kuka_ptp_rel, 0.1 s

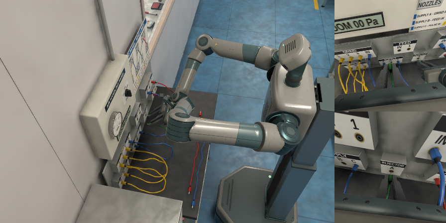R joints 87 23 -124 95 28 -55 -74, 763 -120 80, 70 2 -71, 3 -100 0, 16. L joints 108 18 -126 115 44 -67 -64, 691 69 239, 70 1 -71, 1 -100 0, 16. Torso joints 787. Base. Camera 325 1038 1515, 18 -63 -75, -97 -23 -4

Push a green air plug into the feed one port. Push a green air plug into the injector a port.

R: PTP_REL {A1 -0.02, A2 -0.32, A3 0.00, A4 -1.18, A5 0.51, A6 0.80, A7 -0.56}
R: GRIP(0.0)
L: PTP_REL {A1 -0.02, A2 0.00, A3 -0.01, A4 -0.06, A5 0.01, A6 0.04, A7 -0.04}
L: GRIP(0.0)
